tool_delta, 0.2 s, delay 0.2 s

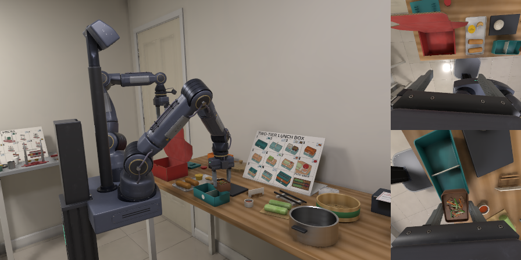R 100 450 1210, 0 100 0, 94 0 34, 58. L -197 172 1556, 0 100 0, 50 0 -86, 110. Base. Camera 559, -1 16 99, 100 5 0

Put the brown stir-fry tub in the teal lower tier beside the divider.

R536488512500501474498 L500500500500500500500
